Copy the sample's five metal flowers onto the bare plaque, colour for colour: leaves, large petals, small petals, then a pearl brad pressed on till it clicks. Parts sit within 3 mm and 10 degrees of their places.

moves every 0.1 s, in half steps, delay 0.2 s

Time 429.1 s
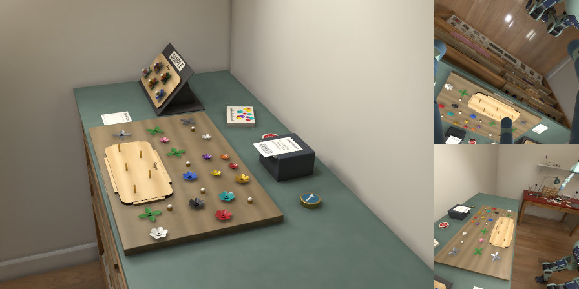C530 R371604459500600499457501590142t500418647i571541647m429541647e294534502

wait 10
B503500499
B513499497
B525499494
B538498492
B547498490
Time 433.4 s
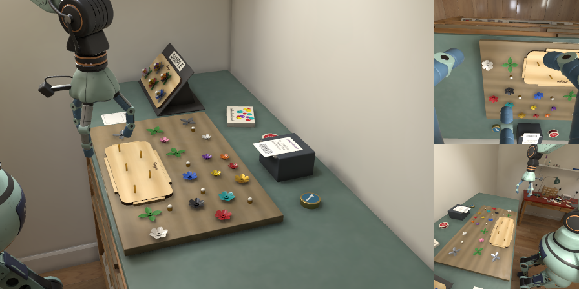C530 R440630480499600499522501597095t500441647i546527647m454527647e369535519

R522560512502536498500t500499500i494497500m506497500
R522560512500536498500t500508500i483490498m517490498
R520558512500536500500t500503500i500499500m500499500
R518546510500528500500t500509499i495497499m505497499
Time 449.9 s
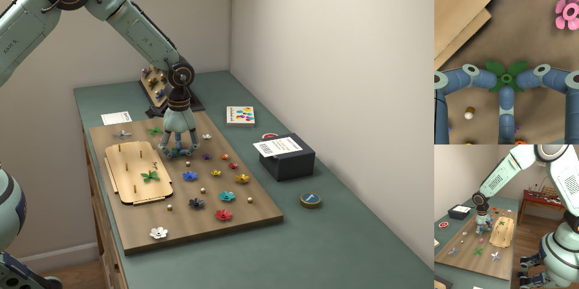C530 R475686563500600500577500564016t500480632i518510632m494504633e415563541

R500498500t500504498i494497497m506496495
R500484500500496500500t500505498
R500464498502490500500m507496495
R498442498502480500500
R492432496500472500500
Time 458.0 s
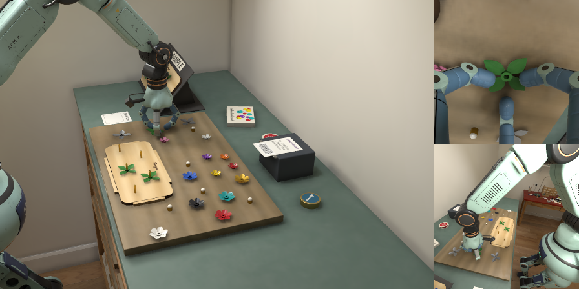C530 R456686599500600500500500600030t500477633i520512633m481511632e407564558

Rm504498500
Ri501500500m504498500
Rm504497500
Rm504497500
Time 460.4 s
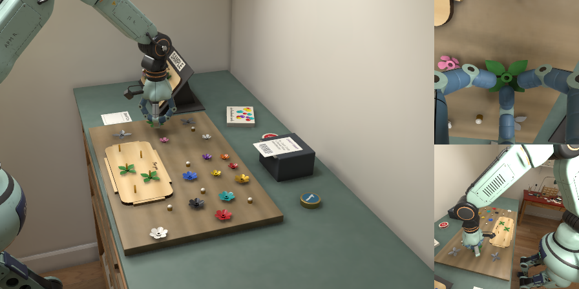C530 R456675598500600500504500600018t500479632i519511632m494504633e401556553

R448490413500512502500
R448498411500512502500
R446502411498512500500
R448504415498510500500
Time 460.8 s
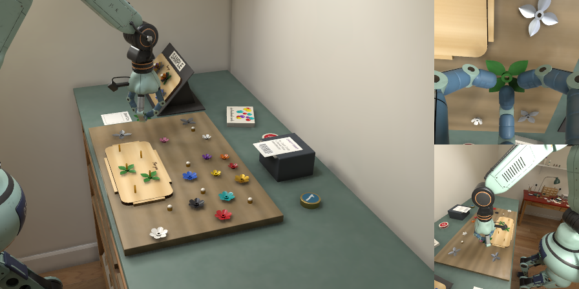C530 R446669582500600501513499599018t500479632i518511632m494504633e392546542

R459508433498506502500
R471512455
R484510478
hold
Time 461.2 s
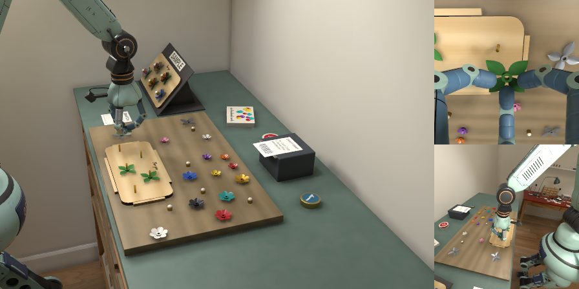C530 R436670565500600500519500598018t500479632i518512632m494504633e386542535

hold
hold
R502516500
R502532502
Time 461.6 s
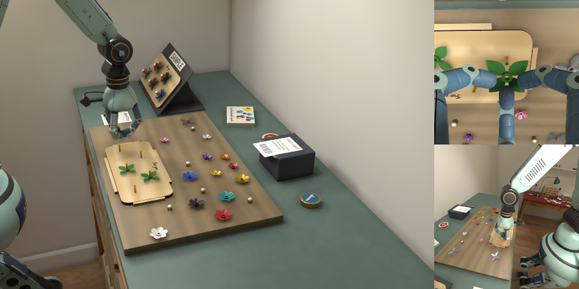C530 R435671564500600500519500598018t500479632i518512632m494504633e386542535

R502534502
R502526500
R500520498
R500516500
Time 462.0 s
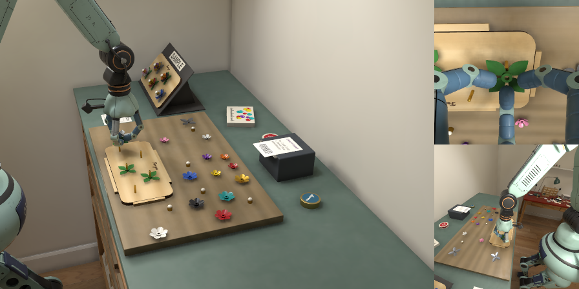C530 R435678564499600500519500598018t500479632i518512632m494504633e390544538

R500510500
hold
hold
R500502500
R500496500
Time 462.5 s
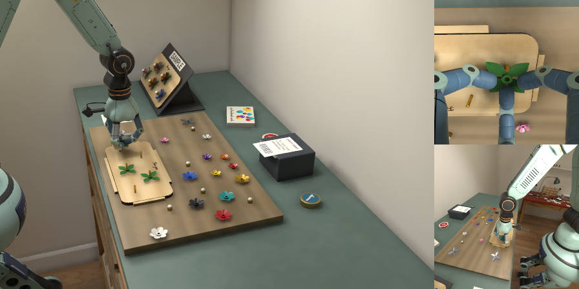C530 R435679564500600500519500598017t500479631i518512631m494504632e391545538

R498496500t500501500i497499500m506498495
hold
R498502500
R500504500
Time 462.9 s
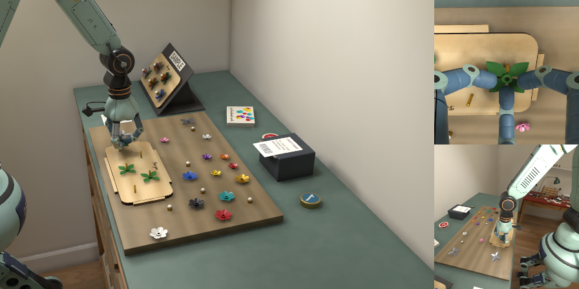C530 R435678564500600500519500598017t500479632i518512632m494504633e391545538

R500506500
R500508500
hold
hold
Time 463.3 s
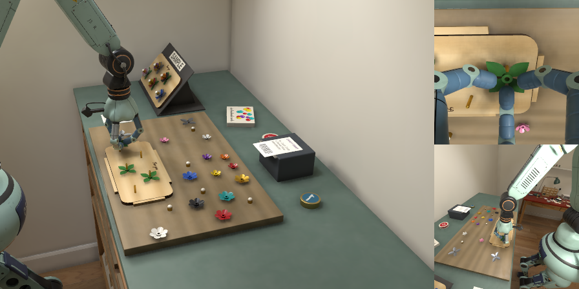C530 R435679564500600500519500598017t500479632i518512632m494504633e391545538

hold
R500508500
R500518500
R502522500
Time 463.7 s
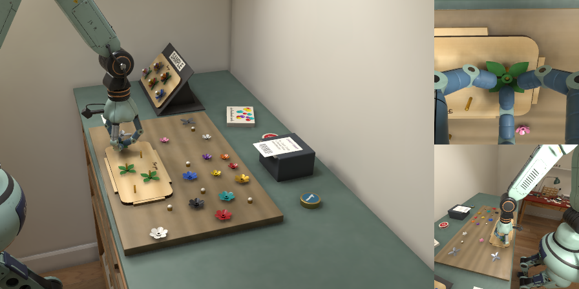C530 R435680564500600500519500598017t500479632i518512632m494504633e392545539

R502518500i498499499m505498496
R502510500i499500500m502499499
Rt500499500i501501500m499501500
Rt500496500i503502500m497502500
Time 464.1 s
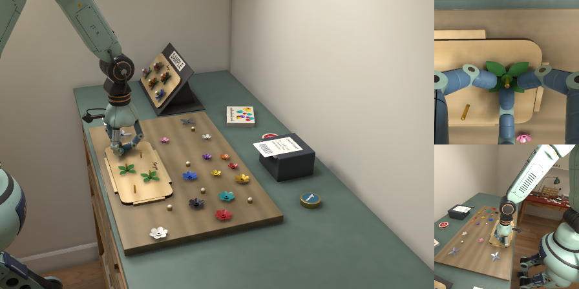C530 R435684564500600500519500598017t500479632i518512632m494504633e395547540

Rt500494500i505503500m495503500
Rt500492501i509504501m481510500
Rt500498501i504502501m484509500
R498500500i500499501m490506500
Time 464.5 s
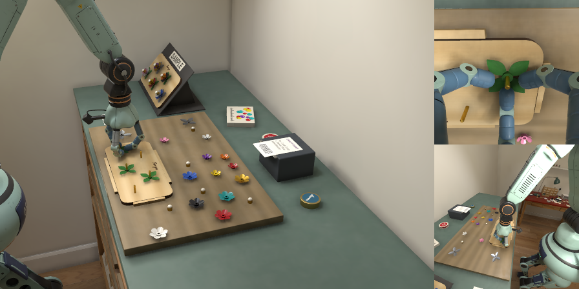C530 R435684564500600500519500598025t500474632i521514632m490506633e395547540

Rt500502500
Rt500495502i500499500m501500500
Rt500501500i499499500m499500500
Rm499500500
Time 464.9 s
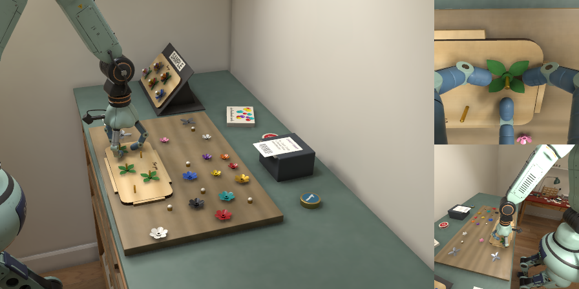C530 R435684564500600500519500598038t500472633i523514633m478513633e395547540

Rm499500500
hold
hold
R500480500
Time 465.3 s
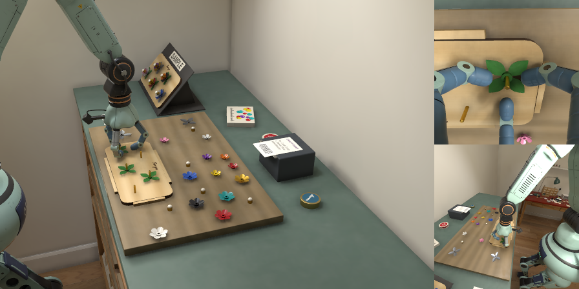C530 R435684564500600500519500598036t500474633i523513633m477513632e395547540

R500458502t500497500i502501500m498501500
R498444510500496500500
R498444522500488500500t500498500
R497464538500478500500
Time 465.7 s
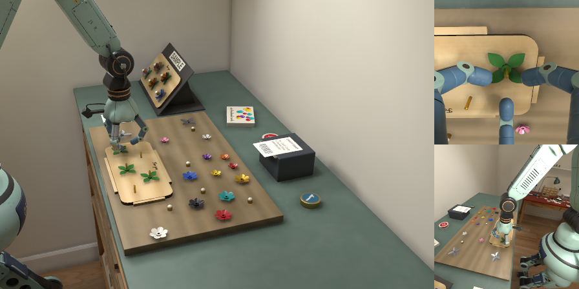C530 R435677565500600500518500598039t500472633i524514633m476514633e389544537

R495486550500470500500
R495498554500468500500
R495500556502468500500
R495500556502468502500
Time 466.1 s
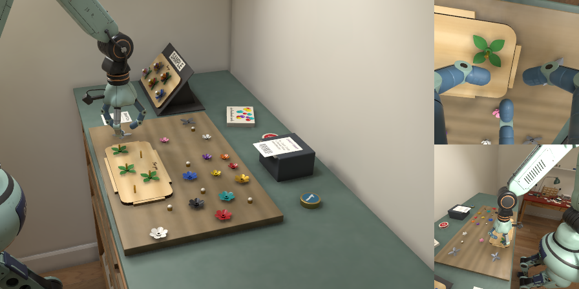C530 R434672574500600499498501600041t500472633i524514633m475514633e387543539

R495502556500468502500
R497508554500470500500
R495516550502474500500
R497526538502484500500
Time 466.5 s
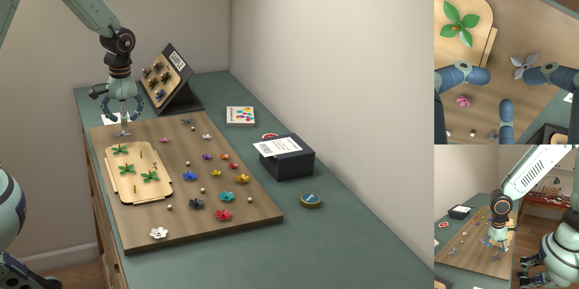C530 R432673588500600499472500596041t500472633i524514633m475514633e389546545

R497530526
R498520514
hold
R500500500
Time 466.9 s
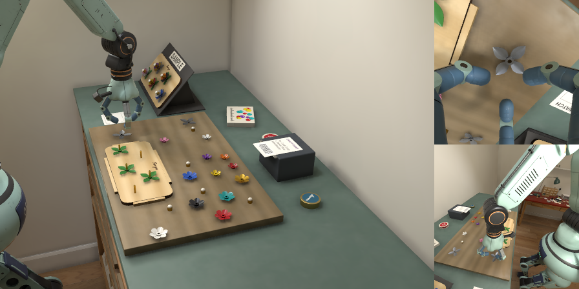C530 R432678593500600500468500595041t500472633i524514633m475514633e392549550

hold
R500504500
R498516500500496500500
R496526502500492500500
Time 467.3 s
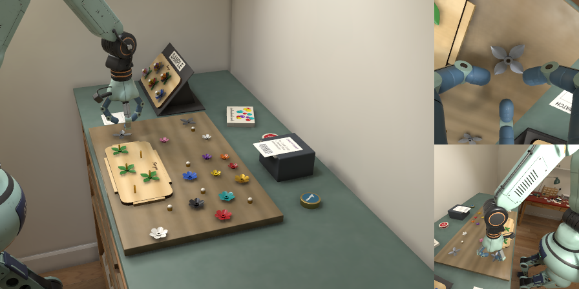C530 R432678593500600500467500595041t500472633i524514633m475514633e392549551

R496530502500492500500
R496528500
R498524500
R500518500
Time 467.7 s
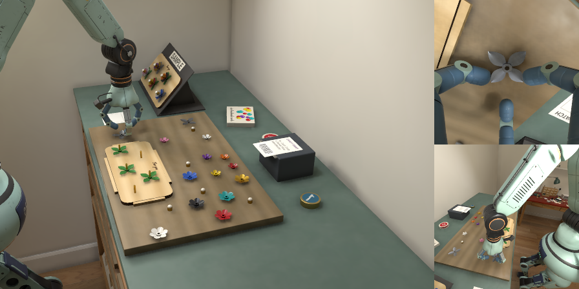C530 R431684593499600500463500593041t500472633i524514633m475514633e395552553

R500512500
hold
hold
Rt500506500i496497500m504498500
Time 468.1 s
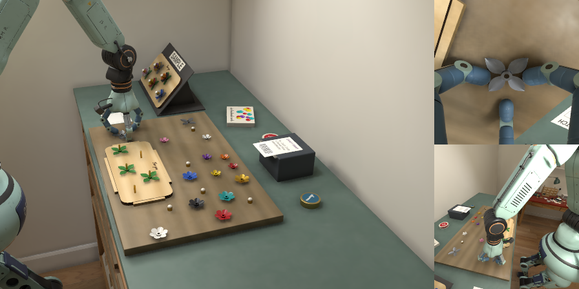C530 R431686593500600500463500593041t500472633i524514633m475514632e396553555

hold
Rt500505500i495498500m504498500
Rt500503500i495498500m504498500
Rt500498500i495498500m504498500
Ri500500499m504498500
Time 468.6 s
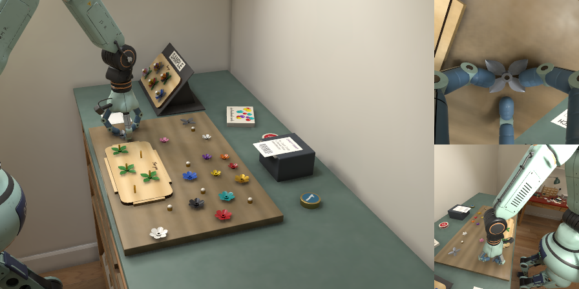C530 R431686593500600500463500593030t500477633i520512633m480512632e396553554

Ri501500499m504498500
Rm504498500
Rm504498500
Rm504497500
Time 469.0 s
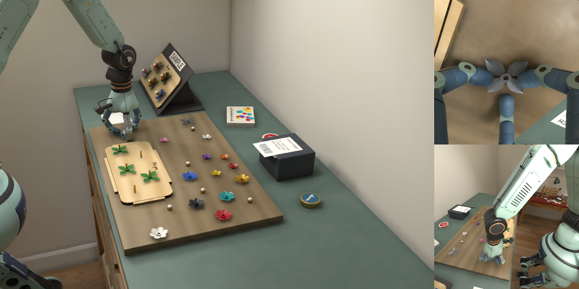C530 R431686593500600500463500593028t500475633i519511632m484509633e396553555

Rm504497500
Rm504497500
Rm504498500
Rm505498500
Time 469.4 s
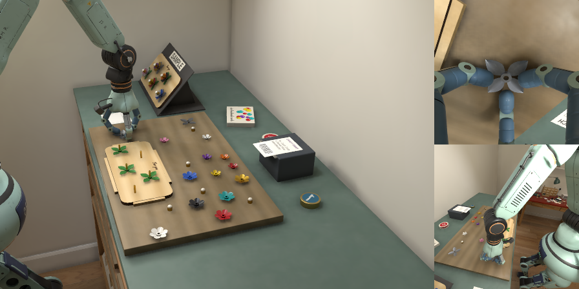C530 R431686593500600500463500593024t500475633i520512632m489506633e396553555

Rm505498500
Rm505497500
Rt500503500i499499500m501499499
Rt500506498i496497498m503498497
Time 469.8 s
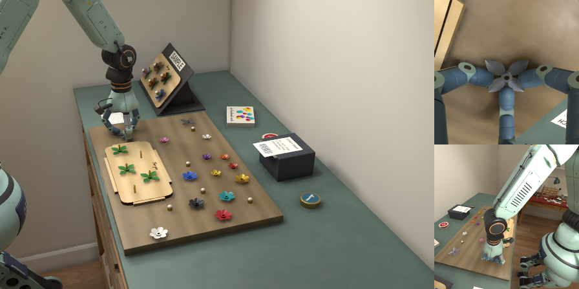C530 R431686593500600500463500593020t500475633i520511632m494504633e396553555

Rt500506498i495497498m503498496
Ri495497498m505497496
Ri495498498
Rt500504499i495497498
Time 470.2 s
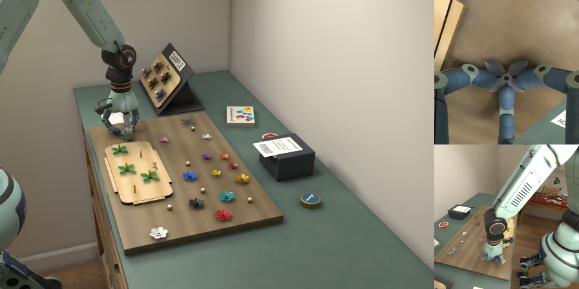C530 R431686593500600500463500593017t500479632i518510632m494503633e396553554

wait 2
R500480500500504500500
R500456498500510500500
R504432490500520500500
R513424476500530500500
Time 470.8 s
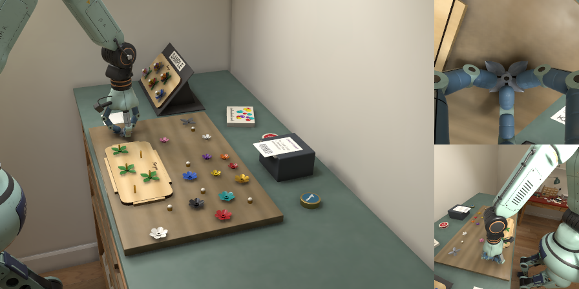C530 R431682593500600500467500594017t500479632i518510632m494504633e393551552

R527442451500534500500t500505498i494497497m507496495
R540474425500534500500i493496497
R548492411498534500500t500505497i493496496m508495494
R552498405498534500500t500506497i492496496m509495494
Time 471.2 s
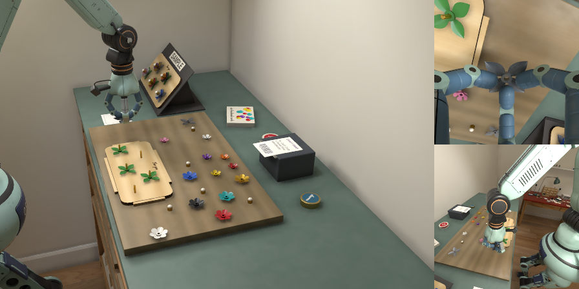C530 R436670583500600501490499600015t500480632i518510632m494504633e389545543

R552502405498534500500
R548504409500530500500i492496496m509495493
R538508429498520500500t500507497
R527512451498510500500
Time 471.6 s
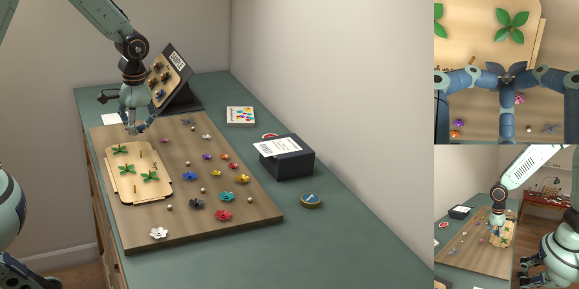C530 R447670562500600501515499599014t500481633i517509633m495503634e392545535

R515510474
Rt500507496i491495495m509494492
hold
hold
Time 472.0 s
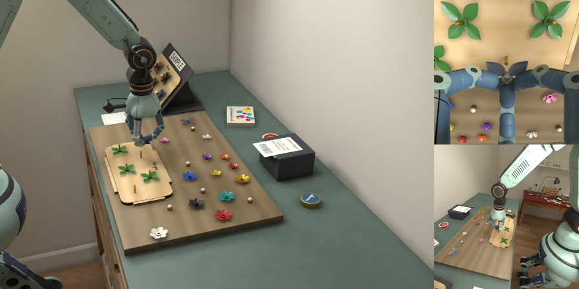C530 R451672555499600500520500598014t500481633i517510633m495504634e394546534

R500516500
R500530500
R498528500
R498524500
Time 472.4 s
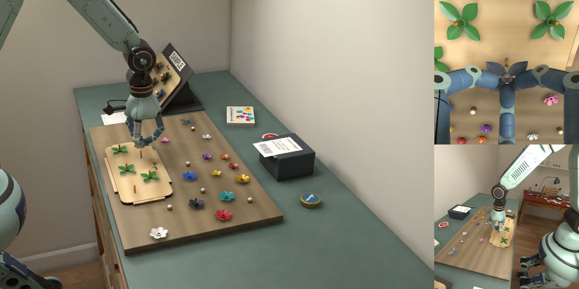C530 R451675555499600500520500598014t500481633i517510633m495504634e396547535

R498518498500500498500
R500516498
hold
hold
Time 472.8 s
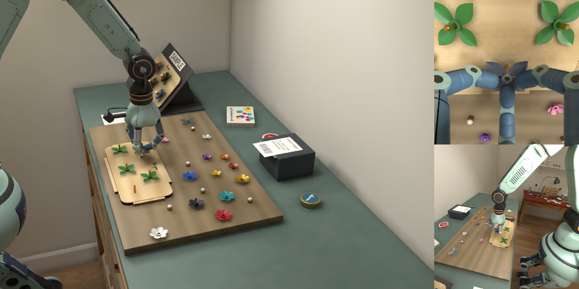C530 R451679555500600500519500598014t500481633i517510633m495504634e399548535

hold
R502510500
R502518500
R502520500
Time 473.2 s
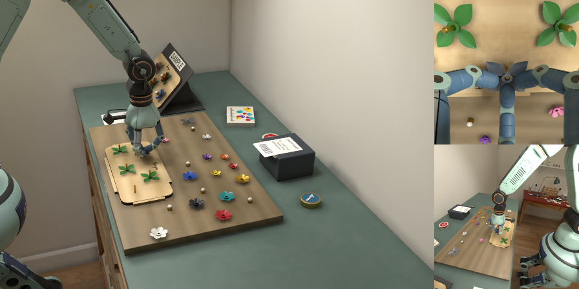C530 R451680555500600500520500598014t500481633i517510633m495504634e399549536

R502518500
R502512500t500504497i494497496m503498495
Rt500497500i501501499m491504498
Rt500493501i505503500m483509499
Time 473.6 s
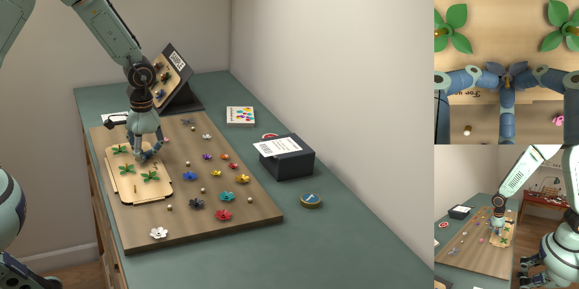C530 R451684555500600500520500598014t500481633i517510633m495504634e402551537

Rt500492501i506503500m482510499
Rt500493500i507503501m485508500
Rt500498499i503502500m494503500
R498500500m499500500
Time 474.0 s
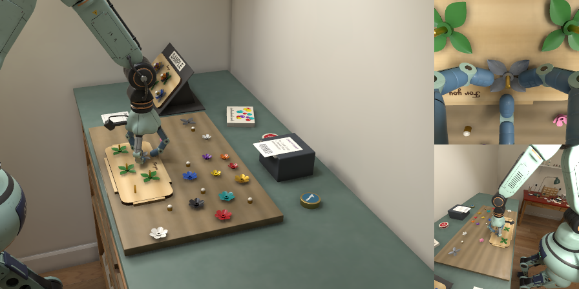C530 R451684555500600500520500598035t500474633i522513632m478513632e402551537

Rt500501500i499500500
hold
hold
hold
R500476500
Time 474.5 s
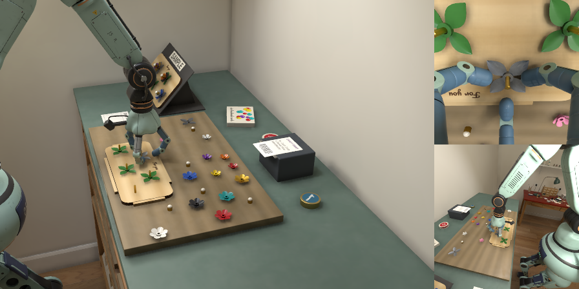C530 R451684555500600500519500598036t500474633i522513632m477513632e402551537

R502452504t500498500i502501500m498501500
R511442526
R525448551t500498500i502501500
R538468573
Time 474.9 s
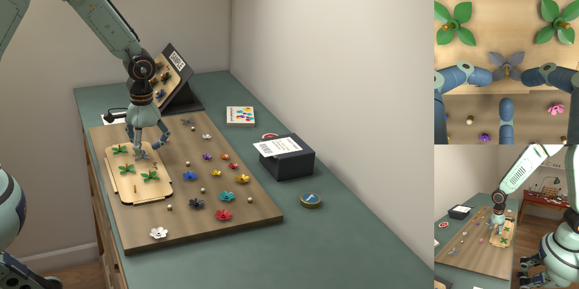C530 R452676557501600500520500598039t500473633i523514632m476513632e397547536

R546490587500502502500
R548500593
R548500593
R548500595
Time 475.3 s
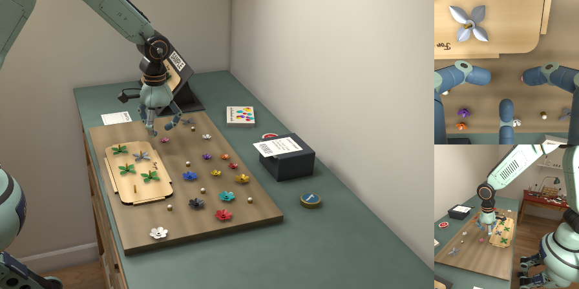C530 R461671575500600499521501598040t500472633i524514633m475514632e402553543

R548500593
R548500593
R548502593502502498500
R548508591
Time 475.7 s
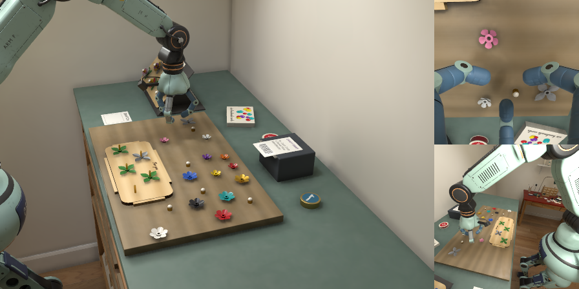C530 R472671595499600499521501598041t500472633i524514633m475514632e410563554

R544514583
R533526563
R517532534
R508522514
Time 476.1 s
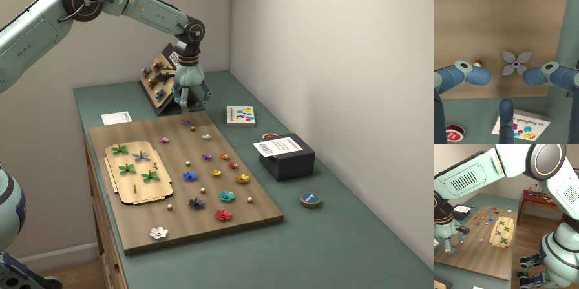C530 R481675613500600499522501598041t500472633i524514633m475514632e416578564

hold
R500500500
hold
R500502500
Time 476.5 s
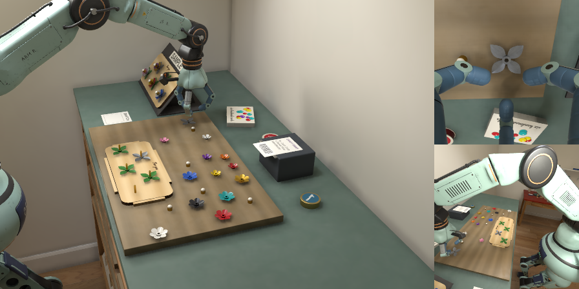C530 R482677614500600500522500598041t500472633i524514633m475514632e417581565

R500516500500502500500
R498530500500504500500
R498532500
R498528500500502500500
R498524500
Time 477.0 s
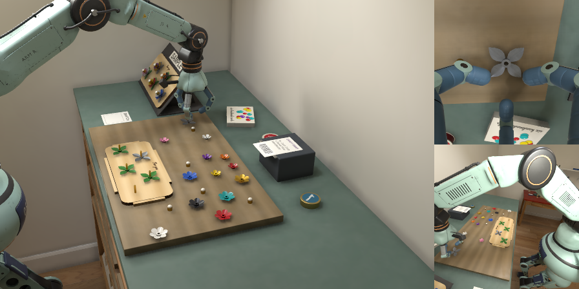C530 R481682614500600500523500597041t500472633i524514633m475514632e418583566

R500520498
R500512500
R500504500
hold
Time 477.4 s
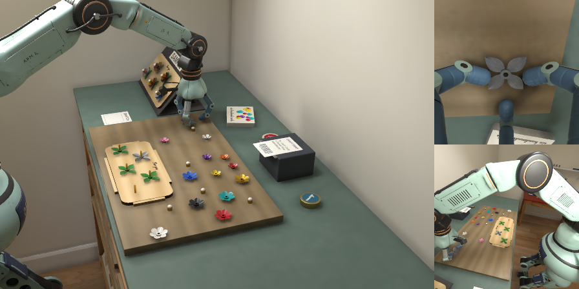C530 R481687614500600500524500597041t500472633i524514633m475514632e419585566

Rt500506500i496497500m504498500
hold
Rt500505500i496498500
Rt500503500i496498500m504498500
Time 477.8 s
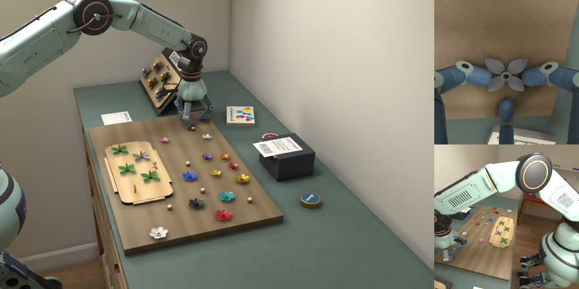C530 R481687614500600500524500597034t500476633i522512633m478513632e419585566

Rt500498500i500501500m504498501
Ri501500500
Rm504498500
Rm505497500
